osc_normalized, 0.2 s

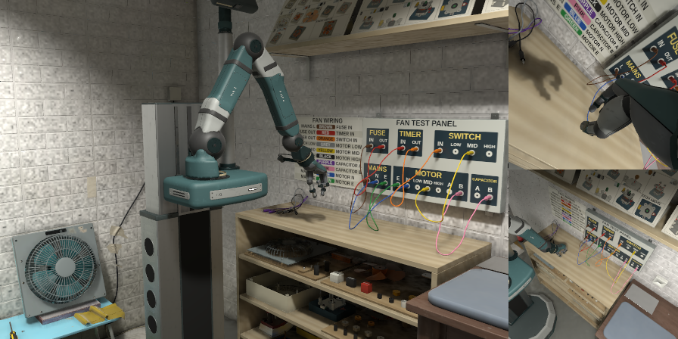R 136 448 136, 10 5 -99, 8 100 6, 13, tips 15 27 124, 15 66 126, 6 44 75. Base. Camera 1241 -838 457, -75 65 -14, 66 75 -1

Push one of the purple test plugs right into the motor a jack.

[-0.064, 0.009, -0.022, 0.037, 0.164, -0.168, 0.73, 0.000, 0.000, 0.000, 0.000, 0.000, 0.000, 0.000, 0.000, 0.000, 0.000, 0.000, 0.000]
